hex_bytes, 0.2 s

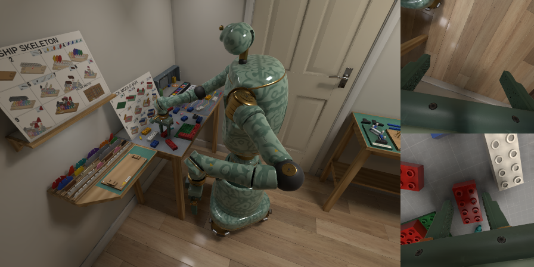R -225 771 1014, 0 100 0, -87 0 49, 46. L -10 709 480, 0 100 0, -18 0 -98, 110. Base. Camera 792, 0 61 79, 100 0 0

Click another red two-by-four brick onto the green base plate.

7FA80280C800800800F24800800800800800800000800800800
